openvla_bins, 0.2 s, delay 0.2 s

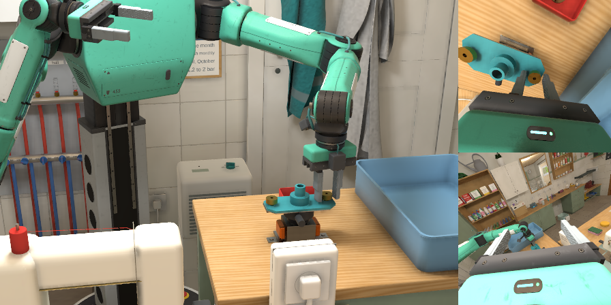R -186 -255 1268, 96 16 -22, -27 51 -82, 110. L 224 96 1453, 0 93 36, 94 -12 32, 35. Base. Camera 733, 0 -93 -37

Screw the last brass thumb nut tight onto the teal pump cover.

128 128 128 128 128 128 255 128 128 129 128 51 98 81 128 128 128
